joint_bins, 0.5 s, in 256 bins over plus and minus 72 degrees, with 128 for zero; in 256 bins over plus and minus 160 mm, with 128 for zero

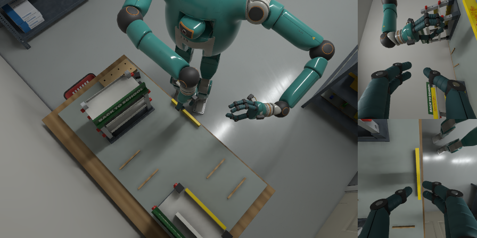R joints 116 23 -89 70 -70 82 95, 482 69 132, 0 0 -100, -89 45 0, 20, tips 0 -19 145, 12 18 146, -12 18 146. L joints 28 82 -36 101 -155 -49 -144, 483 257 197, 44 -86 24, 34 -8 -94, 24, tips 0 21 146, 12 -20 147, -12 -20 147. Torso joints 473. Base. Camera 889 156 1092, -33 -9 -94, -31 95 1

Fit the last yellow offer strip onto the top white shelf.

121 125 124 131 122 120 131 42 128 128 128 128 128 128 128 128 128 128 128 128 128 128 128 128 48 128 128 128 128 128 128 128 128 128 128 128 128 128
